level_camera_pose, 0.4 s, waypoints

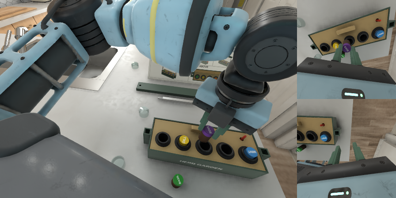R 357 275 102, -1 100 2, 100 1 7, 38. L 149 277 157, 0 100 0, 76 0 -65, 25. Base. Head 26 47. Camera 1343, 0 73 68, 100 0 0
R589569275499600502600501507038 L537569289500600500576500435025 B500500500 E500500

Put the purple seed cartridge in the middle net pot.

R589569276499600502600501507038 L539571287501600500575499434000 B499500500 E499499
